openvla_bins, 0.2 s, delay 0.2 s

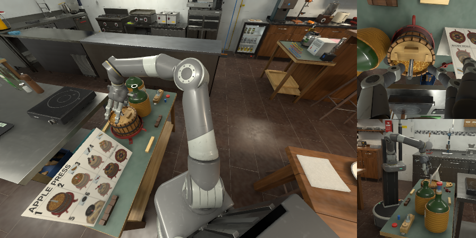R -367 -73 777, -23 61 76, -22 73 -65, 57, tips 0 -41 176, 30 115 165, 0 39 178, -30 115 165. Base. Camera 833, 0 -66 -75

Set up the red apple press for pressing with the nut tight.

95 145 107 128 128 128 96 128 128 128 128 129 127 128 128 128 128 129 127 128 128 128
